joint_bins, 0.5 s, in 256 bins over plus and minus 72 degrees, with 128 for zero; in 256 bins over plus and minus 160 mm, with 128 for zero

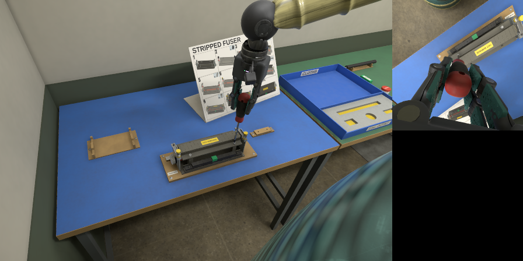R joints 155 65 18 132 -79 -68 116, 523 -373 242, 1 0 -100, 92 39 0, 31. Torso joints 702. Base. Camera 174 101 671, 55 -47 -69, -63 -78 3

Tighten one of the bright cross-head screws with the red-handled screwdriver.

120 136 140 127 124 119 32 49 129 128 128 128
